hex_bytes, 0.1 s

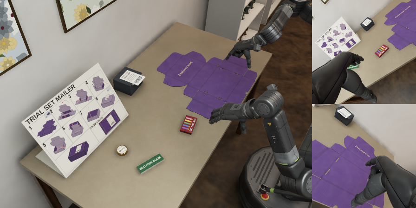R 404 906 1145, 0 100 0, -83 0 55, 72, tips 15 -12 123, 15 105 124, 6 43 74, -10 40 66, -21 39 60. L 272 847 698, 2 100 3, 82 0 -58, 96, tips 15 12 123, 21 -106 124, 4 -106 125, -13 -107 122, -28 -104 102. Base. Camera 1089, 0 73 69, 100 0 0

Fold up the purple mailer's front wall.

80080080080080080040D80080080080080080080080080080080080080080080081A7848667F9858861000800800800800800800800800800800800800800800800800800800
